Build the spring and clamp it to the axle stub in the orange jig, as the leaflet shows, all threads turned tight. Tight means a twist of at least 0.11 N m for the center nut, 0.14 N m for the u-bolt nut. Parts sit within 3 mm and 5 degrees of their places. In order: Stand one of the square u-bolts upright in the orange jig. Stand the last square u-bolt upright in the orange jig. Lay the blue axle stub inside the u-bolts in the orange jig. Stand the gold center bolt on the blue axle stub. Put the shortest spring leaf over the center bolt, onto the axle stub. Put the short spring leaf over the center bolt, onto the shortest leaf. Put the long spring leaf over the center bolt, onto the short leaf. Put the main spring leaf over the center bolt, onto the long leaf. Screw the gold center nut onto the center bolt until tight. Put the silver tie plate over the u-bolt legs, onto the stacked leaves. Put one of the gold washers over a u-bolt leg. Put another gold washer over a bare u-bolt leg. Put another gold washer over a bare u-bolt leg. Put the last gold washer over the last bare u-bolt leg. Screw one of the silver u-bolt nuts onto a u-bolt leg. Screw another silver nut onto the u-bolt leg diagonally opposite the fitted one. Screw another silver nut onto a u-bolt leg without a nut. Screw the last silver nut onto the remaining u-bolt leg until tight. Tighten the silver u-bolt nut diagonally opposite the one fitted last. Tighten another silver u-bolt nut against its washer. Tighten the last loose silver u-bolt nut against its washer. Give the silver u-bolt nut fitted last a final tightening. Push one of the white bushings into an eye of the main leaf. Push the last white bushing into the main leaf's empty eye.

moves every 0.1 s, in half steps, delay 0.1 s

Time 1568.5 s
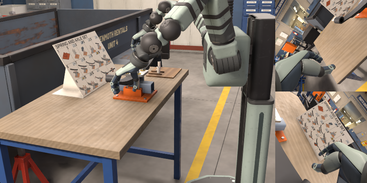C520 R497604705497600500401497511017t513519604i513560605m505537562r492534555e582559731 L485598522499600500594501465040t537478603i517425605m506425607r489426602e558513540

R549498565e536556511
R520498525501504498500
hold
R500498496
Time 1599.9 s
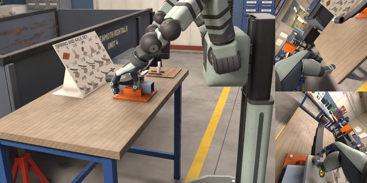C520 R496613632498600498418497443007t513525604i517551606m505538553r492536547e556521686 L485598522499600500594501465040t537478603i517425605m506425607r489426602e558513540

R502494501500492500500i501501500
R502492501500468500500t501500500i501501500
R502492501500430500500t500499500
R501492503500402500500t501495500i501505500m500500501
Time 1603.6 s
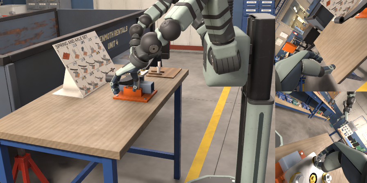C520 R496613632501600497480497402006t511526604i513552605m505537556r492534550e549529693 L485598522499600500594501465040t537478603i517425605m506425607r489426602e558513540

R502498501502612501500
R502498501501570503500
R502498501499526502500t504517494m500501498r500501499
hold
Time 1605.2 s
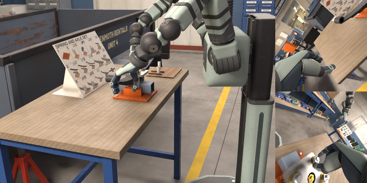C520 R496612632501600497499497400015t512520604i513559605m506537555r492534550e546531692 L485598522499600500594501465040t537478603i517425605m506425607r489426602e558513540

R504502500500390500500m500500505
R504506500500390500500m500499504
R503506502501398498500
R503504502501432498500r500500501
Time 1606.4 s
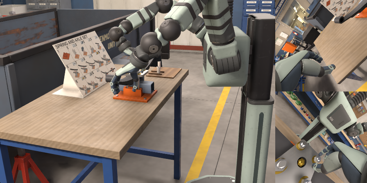C520 R496613632505600499590495457016t512519604i513560605m506536562r492534556e530539670 L485598522499600500594501465040t537478603i517425605m506425607r489426602e558513540

Rt500505500i500496500
R503500499500498500500
Rt500504500i500496500
Rt500504500i500496500
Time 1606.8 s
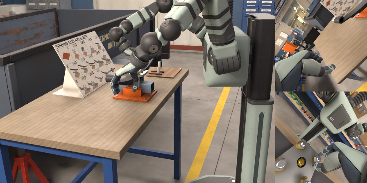C520 R496613632504600498591496458013t513522604i513558605m506536562r492534556e530539670 L485598522499600500594501465040t537478603i517425605m506425607r489426602e558513540

R503498502500504500500i500496500
R503498502499510502500t500504500i500496500
R503498502499524502500t500501500i500499500
R502500504500558500500t501508498i501493498r500500499
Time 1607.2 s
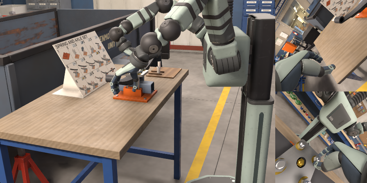C520 R496613632504600498590495456008t512525605i513554605m506536562r492534556e531539670 L485598522499600500594501465040t537478603i517425605m506425607r489426602e558513540

R503500502500590500500t502515495i502486495m500500498r500500497
R502500504500606500500t503519493i503483493m500500497e546478584
R505498503500610500500
R505498503499610502500t503518494i503482494m500500497r500500498
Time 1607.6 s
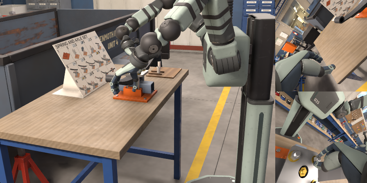C520 R496613632503600497551496414006t512526604i513553605m506536560r492534553e537535683 L485598522499600500594501465040t537478603i517425605m506425607r489426602e558513540

R504498500499610502500m500500497r500500498
R503498499500610500500r500500498
R503500499500610500500t504518494m500500497r500500498
R503500499500610500500
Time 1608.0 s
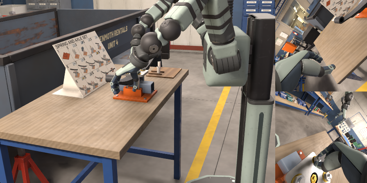C520 R496613632500600497473497404005t511526604i513553605m506537557r492534551e550529694 L485598522499600500594501465040t537478603i517425605m506425607r489426602e558513540

R503498499500602500500m500500498r500500498
R503498499499564502500
R503498499501524503500i503482493m500501498r500501498
hold
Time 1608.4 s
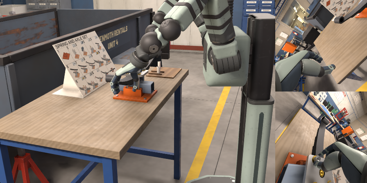C520 R496613632498600498419497442006t512526604i513553605m506537555r492534549e556522688 L485598522499600500594501465040t537478603i517425605m506425607r489426602e558513540

hold
hold
Rr499501499
R503498499
R504498498
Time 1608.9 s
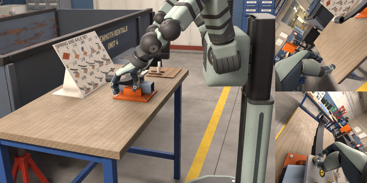C520 R496613632497600499418497443006t512526604i513552605m506538553r491536547e556521687 L485598522499600500594501465040t537478603i517425605m506425607r489426602e558513540

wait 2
Rt502509497i501491497
R503496499500498500500t501500500i500499500
R503494499500492500500t500499500i500501500
R503492499500482500500
R502492501501450498500t500500499i500501500
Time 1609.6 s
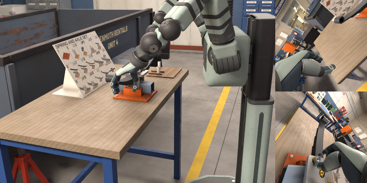C520 R496613632497600498419497441009t512524605i513554606m506538553r491536547e556521687 L485598522499600500594501465040t537478603i517425605m506425607r489426602e558513540

R502492501501414498500t500499500i500501500
R501494503498396499500t500495500i500505500
R500498504497392501500t501494500m500498503r500499504
R501500503500392500500t501496500m500498506
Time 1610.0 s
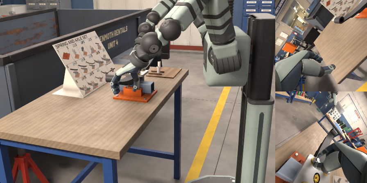C520 R496611632500600497461497408011t512523604i513555606m506538553r491536547e552527694 L485598522499600500594501465040t537478603i517425605m506425607r489426602e558513540

R503500499500392500500t501499500m499499508r500500505
R504500498500392500500r500499505
R504502500500392500500m500501504
R503506502500392500500r501499503
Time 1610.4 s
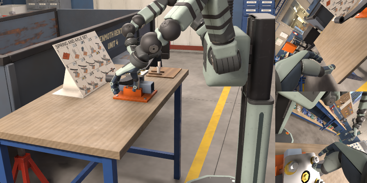C520 R496611632502600497538496408016t513519604i513559606m505536560r491535552e540533686 L485598522499600500594501465040t537478603i517425605m506425607r489426602e558513540

R503506502500398500500
R503504502501430498500
R503502502503466499500
R503500502500490500500
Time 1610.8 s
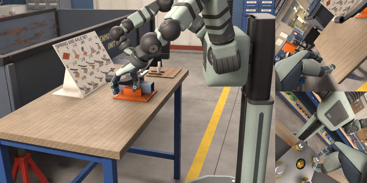C520 R496613632504600497586495450016t513519604i513559606m506536562r492534555e531538671 L485598522499600500594501465040t537478603i517425605m506425607r489426602e558513540

R503498502499498502500
hold
hold
hold
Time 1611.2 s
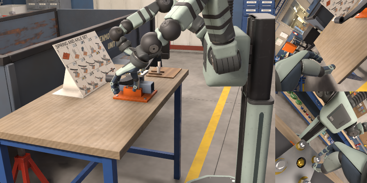C520 R496613632504600498590496457016t513519604i513559606m506536562r492534555e530538670 L485598522499600500594501465040t537478603i517425605m506425607r489426602e558513540

R503500502500494500500t500503500i500495500
R502502504500490500500t500505500i500494500
R502502504501492498500i500494500
Rt500504500i501494500
